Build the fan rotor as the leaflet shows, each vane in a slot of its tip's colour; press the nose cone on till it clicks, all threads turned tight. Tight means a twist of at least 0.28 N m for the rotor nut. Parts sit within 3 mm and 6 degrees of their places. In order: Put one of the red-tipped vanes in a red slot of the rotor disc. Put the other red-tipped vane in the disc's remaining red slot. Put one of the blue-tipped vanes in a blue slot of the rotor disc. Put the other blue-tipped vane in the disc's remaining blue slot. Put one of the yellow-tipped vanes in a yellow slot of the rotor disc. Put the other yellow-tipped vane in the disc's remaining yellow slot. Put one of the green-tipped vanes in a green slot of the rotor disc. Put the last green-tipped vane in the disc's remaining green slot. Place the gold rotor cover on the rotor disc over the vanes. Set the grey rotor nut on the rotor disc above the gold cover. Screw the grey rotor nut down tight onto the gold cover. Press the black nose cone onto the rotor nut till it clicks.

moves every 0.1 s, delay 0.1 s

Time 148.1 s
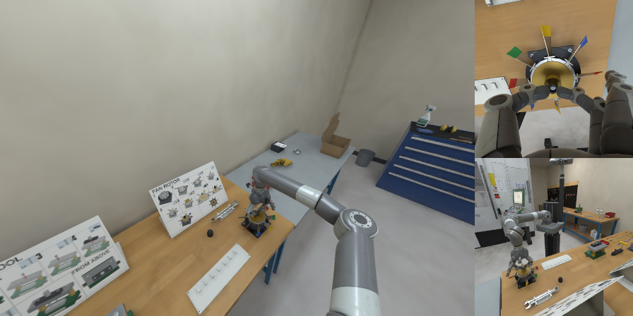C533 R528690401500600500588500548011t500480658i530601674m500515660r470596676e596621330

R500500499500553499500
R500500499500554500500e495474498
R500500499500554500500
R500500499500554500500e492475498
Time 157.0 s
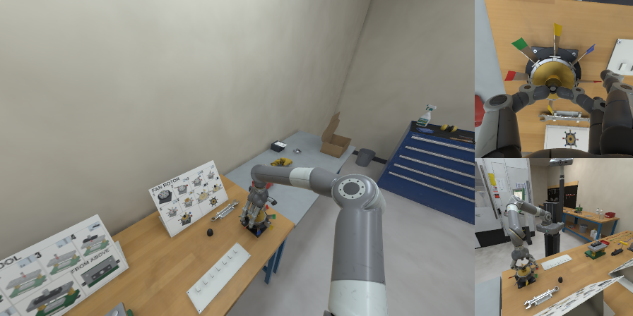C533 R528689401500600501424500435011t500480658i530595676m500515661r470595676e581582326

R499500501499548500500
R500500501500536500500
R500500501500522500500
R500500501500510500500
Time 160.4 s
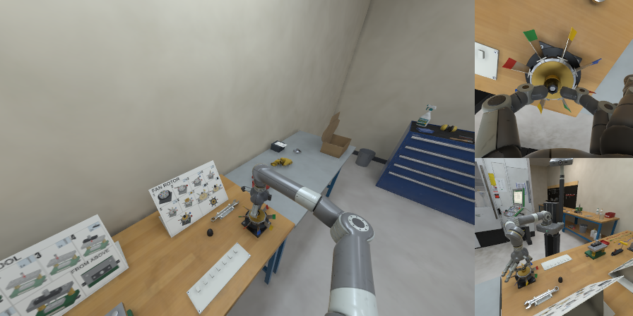C533 R528689402500600500535500594020t500477658i530624657m500521661r470624657e596628330

R499500500500448500500
R499500500500453499500e495520500
R499500499501465499500
R499501499500477500500
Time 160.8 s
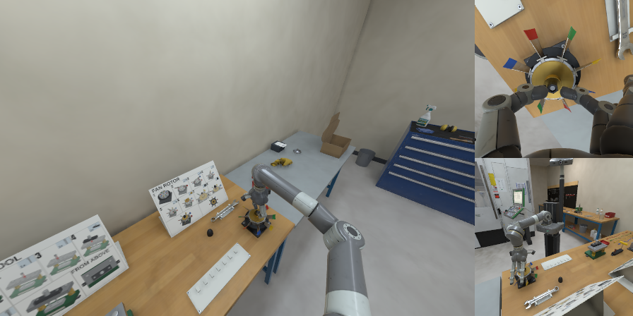C533 R528689401500600500462500592020t500477658i530624657m500521661r470624657e594639330

R500500500500489500500
hold
hold
hold
Rt500505500m500494500
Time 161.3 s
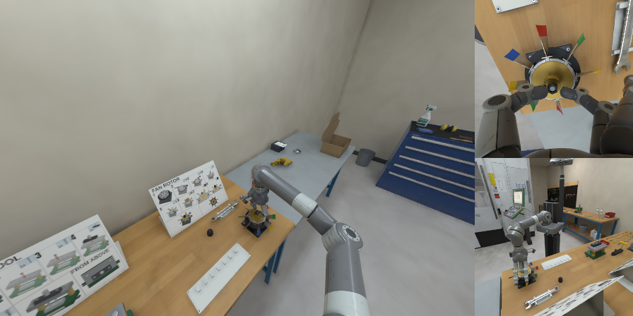C533 R528689401500600500448500586020t500477658i530624657m500521661r470624657e593642330

hold
hold
Rt500499499m500494499
Rm500494500
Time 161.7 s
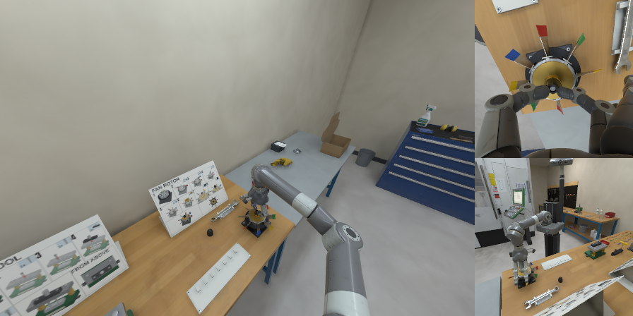C533 R528689401500600500449500586012t500480659i530624657m500515661r470624657e593642330

Rm500498500
Rt500503499i500499501m500497498r500499501
Rt500506498i500496503m500494496r500493506
Rt500507497i500493506m500491494
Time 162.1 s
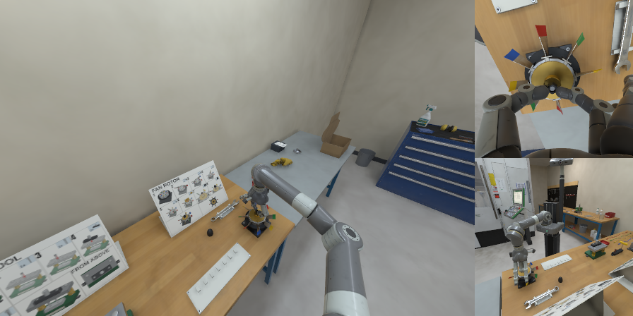C533 R528689401500600500449500586011t500479658i530624657m500514661r470624658e593642330

Ri500492506r500492506
R500500500500504500500t500507497i500492506m500489494r500492506
R500500500500511500500i500492506r500492506e501497500
R500500500500524500500i500492505r500492505
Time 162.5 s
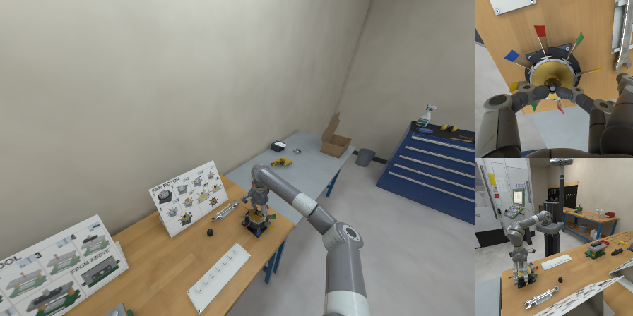C533 R528689401500600500453500588011t500480658i530615664m500514661r470614665e593641330

R501500500500539500500i500492505r500492505e504484500
R501500500500548500500i500492505r500492505
R501500499500552500500i500493504r500492505e505477499
R501500499500553500500i500494504r500492504
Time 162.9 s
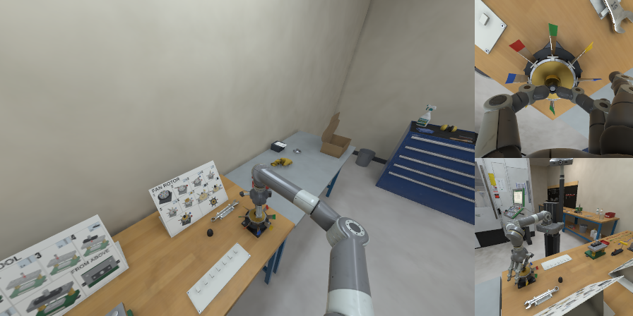C533 R528689401500600500513500599011t500480658i530605670m500514661r470605672e595634330

R500500499500553500500i500494504
R500500499500554500500i500494503r500496502e502476498
R500500499500554500500i500493503m500489494r500496502
R500500499500554500500e500477498
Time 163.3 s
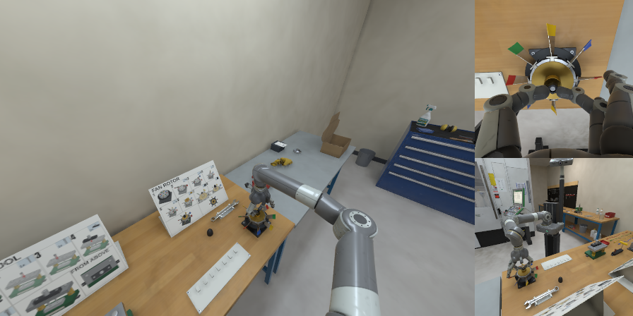C533 R528688401500600500582500557011t500480658i530598675m500514661r470597675e596621330

R500500499500553500500
R500500499500553500500e497474498
R499500499500554500500e496476498
R499500499500554500500
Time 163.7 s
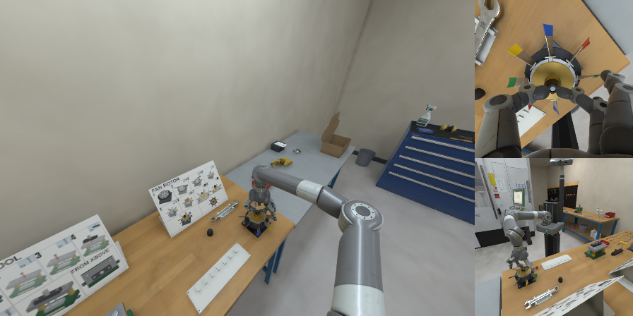C533 R529689401500600500597500477011t500480658i530595676m500515661r470595677e595611329

R499500499500553500500e492474498
R499500499500553500500
R499500500500554500500e489476498
R499500500500554500500
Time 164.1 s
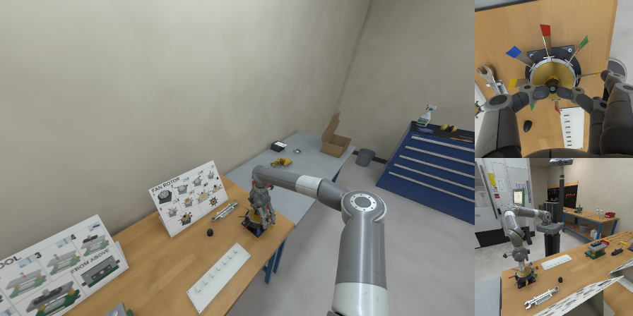C533 R528689401499600500548500412011t500480658i530595676m500514661r470595677e592599328

R499500500500554500500e486476498
R499500500500554500500
R499500501500553500500e483478499
R499500501499553500500
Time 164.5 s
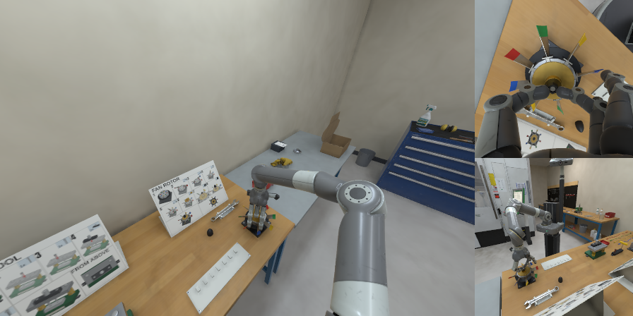C533 R528689400500600501466500406011t500480658i530595676m500514661r470595677e586588327

R499500501499553500500e481481499
R499500501500553499500
R499500501500551499500
R500500501500542500500e486488498
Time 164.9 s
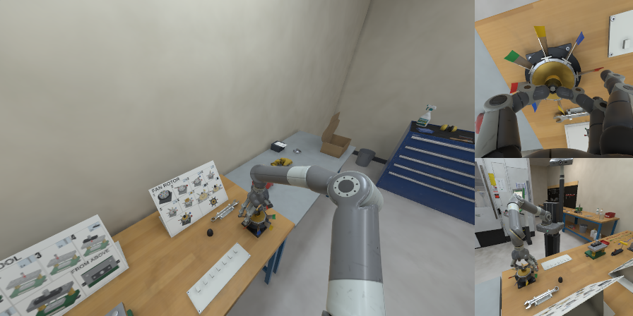C533 R528690401500600500408500461011t500480658i530595676m500514661r470595677e577579326

R500500501500529500500
R500500501500516500500
hold
hold
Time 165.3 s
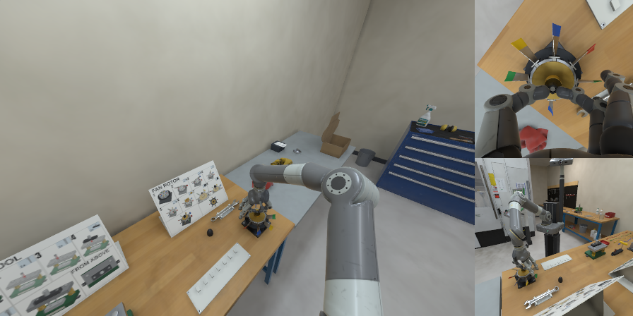C533 R528690401500600500400500499011t500480659i530595676m500514661r470595677e572575325

Rt500505497m500492496
R500499500500500500500t500502499m500497499
Rt500499500m500501500
R500498500500498500500t500498500m500502500
R500499500500492500500t500496500m500504500
R501501500500483500500t500496500i500507497m500507500r500507497
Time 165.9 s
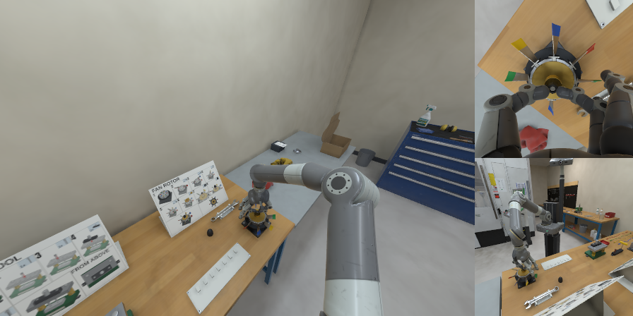C533 R527689401500600500400500498012t500480658i530595676m500515661r470595677e572575325

R501501499500469500500t500498499i500518490m500505499r500517491
R500500499500456500500i500520489r500523486e519516502
R500501499500449500500i500516490r500519487
R501501500500447500500t500501500i500512491
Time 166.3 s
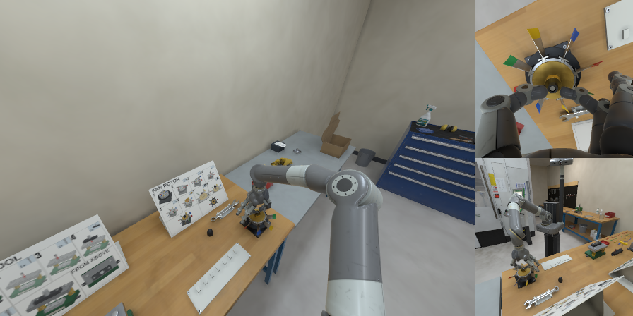C533 R528689401500600500407500463020t500476658i530606670m500520660r470606671e577579326

R501500500500446500500i500509492r500508493e519521502
R501500499500446500500i500507494
R501501499500447500500e518524502
R500501500500447500500r500502498
